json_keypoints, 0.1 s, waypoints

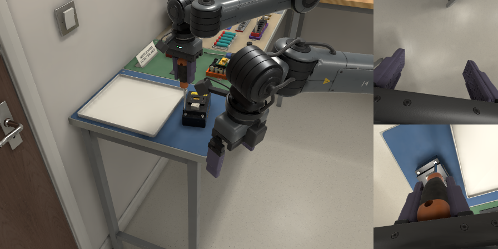R 495 -263 189, 0 0 -100, 69 -72 0, 34. L 500 146 250, 5 -14 -99, -89 -46 2, 94. Base. Camera 704 599 742, -18 -74 -64, -97 25 -1
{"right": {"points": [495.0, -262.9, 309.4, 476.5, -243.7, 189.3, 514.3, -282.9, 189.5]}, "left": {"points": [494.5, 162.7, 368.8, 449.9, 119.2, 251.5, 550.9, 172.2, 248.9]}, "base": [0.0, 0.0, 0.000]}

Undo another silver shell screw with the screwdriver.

{"right": {"points": [494.2, -263.1, 308.3, 491.5, -254.0, 188.3, 497.2, -273.1, 188.3]}, "left": {"points": [494.3, 162.7, 368.4, 449.6, 119.1, 251.1, 550.5, 172.1, 248.5]}, "base": [-0.3, 0.0, 0.000]}
